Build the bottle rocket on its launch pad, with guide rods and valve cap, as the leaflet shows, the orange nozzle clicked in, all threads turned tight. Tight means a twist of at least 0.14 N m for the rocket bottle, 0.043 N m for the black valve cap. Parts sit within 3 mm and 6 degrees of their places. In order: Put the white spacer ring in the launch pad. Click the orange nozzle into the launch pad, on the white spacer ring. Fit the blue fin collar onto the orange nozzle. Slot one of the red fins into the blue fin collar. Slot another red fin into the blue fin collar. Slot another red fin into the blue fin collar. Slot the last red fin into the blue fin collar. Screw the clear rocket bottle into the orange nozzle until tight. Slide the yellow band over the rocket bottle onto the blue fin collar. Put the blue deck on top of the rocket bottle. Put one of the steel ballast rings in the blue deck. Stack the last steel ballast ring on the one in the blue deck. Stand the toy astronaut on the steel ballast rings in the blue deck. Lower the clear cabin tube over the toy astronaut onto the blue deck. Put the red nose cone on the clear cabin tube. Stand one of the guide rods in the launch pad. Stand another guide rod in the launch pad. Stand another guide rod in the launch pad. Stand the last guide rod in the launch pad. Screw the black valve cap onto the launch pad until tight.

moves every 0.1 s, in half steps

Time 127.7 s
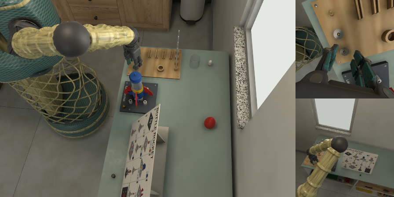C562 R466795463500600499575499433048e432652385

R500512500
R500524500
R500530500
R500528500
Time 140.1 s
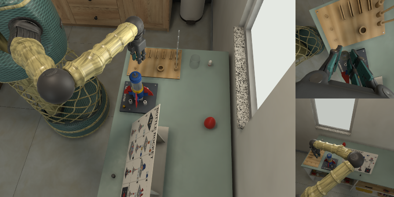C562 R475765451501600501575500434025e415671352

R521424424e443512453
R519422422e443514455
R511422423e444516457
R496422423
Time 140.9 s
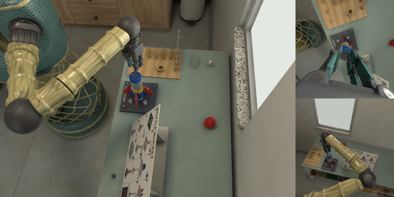C562 R473734418501600501575499434025e388683331

R489522478
R498538494
R500536500e505518496
R498524501
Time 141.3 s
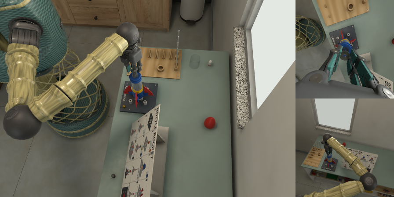C562 R472740415500600500575499434025e387687329

R498514501
hold
hold
R501498502
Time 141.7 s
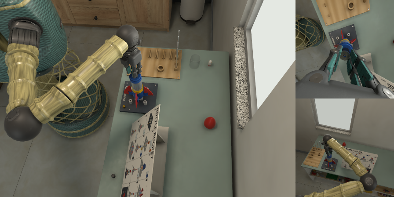C562 R472742415501600500575499434025e387689329

hold
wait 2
R501502502
R501506504
R501508504
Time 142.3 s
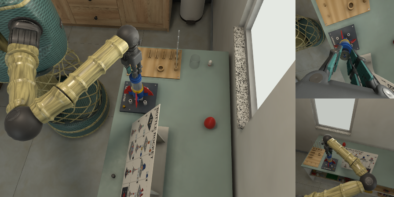C562 R472743415501600500575499434025e387688329

R501508502
R500510500
R500510500
R500510500
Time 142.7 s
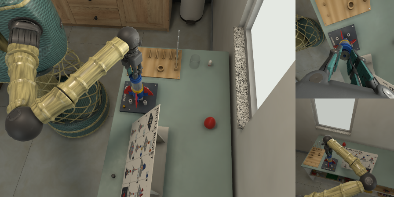C562 R472745415501600500575499434025e387689329

R498508501
R498508501
R500506500
hold
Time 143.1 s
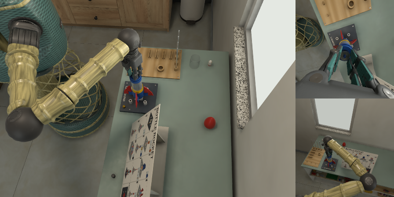C562 R472747415501600500575499434025e387690329

R501500502
hold
hold
R498498501500500500510
hold
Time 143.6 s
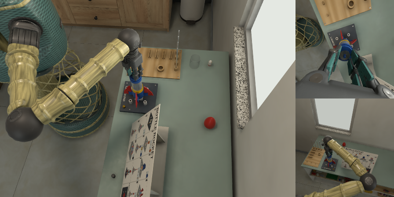C562 R472747415501600500575499434035e387690329

R501500502500500500512
R501500502
R499496503
R498482501
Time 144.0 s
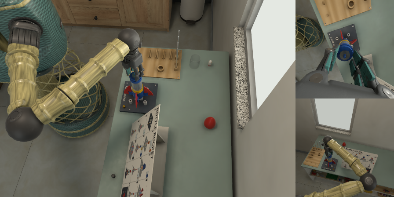C562 R472746415500600500575499434042e387690329

R500464500
R501448504
R506440506500496500503
R526452515498486501503e521464520
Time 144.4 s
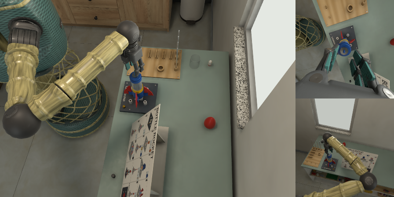C562 R474735415501600500577499436045e387685330

R544472524498476501500
R561504533500466500500
R571524538500462500500
R576536538500460500500
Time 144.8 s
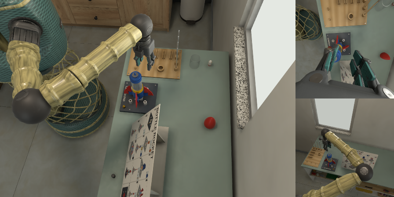C562 R487737422500600499591500458045e398676338

R576538538499460498500e566484546
R573538537501460497500
R573538537501460497500
R576538538499460498500
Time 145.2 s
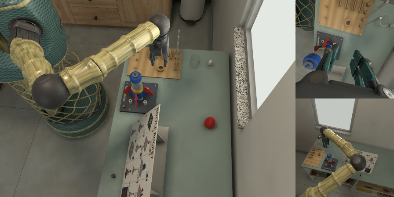C562 R502744429500600499599500483045e413672350

R576538538499460498500e567504550
R576538538501460497500e564512547
R575540536501458497500e563514551
R575540537501458497500e559516552
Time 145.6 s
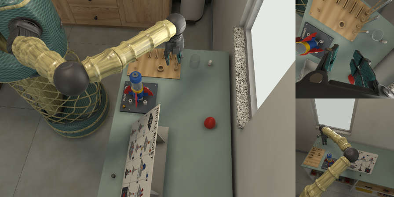C562 R518753438500600499599500514045e428673362

R573538537499460498500e560520554
R573536537499460498500e558522555
R576538538501460497500e557526557
R576540538501460497500e555530558
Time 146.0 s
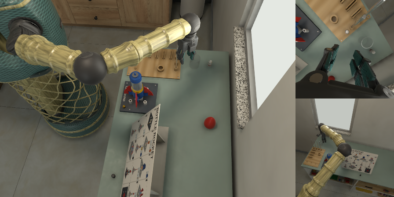C562 R537762447500600499588501547045e441678375

R575538536499460498500e553532560
R575538536499460498500e552534563
R573538537499460498500e551538565
R576538538499460498500e548542569
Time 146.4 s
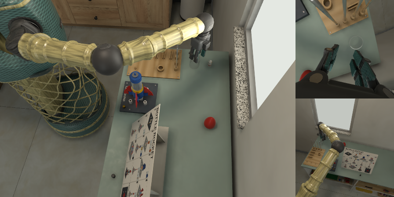C562 R553771455500600499570501571045e453686389

R575538536499460498500e546546571
R575538536501460497500
R573540537501460497500
R565546531499464496500
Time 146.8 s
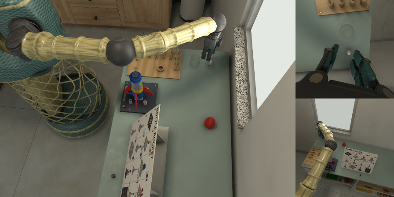C562 R569779464499600499546501589045e463697407

R550552526499472496500
R530546513499484498500
R511536503
R502522499
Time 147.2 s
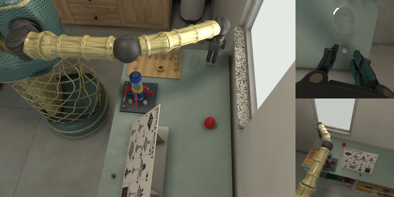C562 R575789466500600499536501593045e468705416

R500510500e498510492
R498504501
hold
R500500500
hold
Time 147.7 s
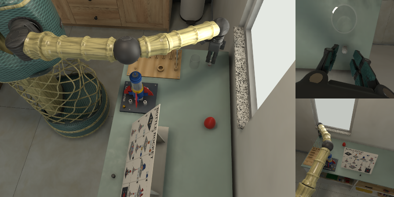C562 R575790466500600499536501593045e468707416

hold
R500512500
R497528499502500499500
R498540501
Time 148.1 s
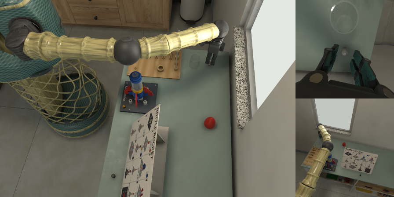C562 R575794466501600500536500593045e468708416

R500544500
R500542500
R500538500
R499526503
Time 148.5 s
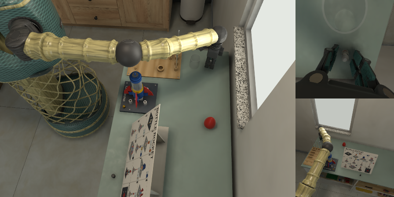C562 R575803466500600500536500593045e469713417

R499514503
R498506501
hold
hold
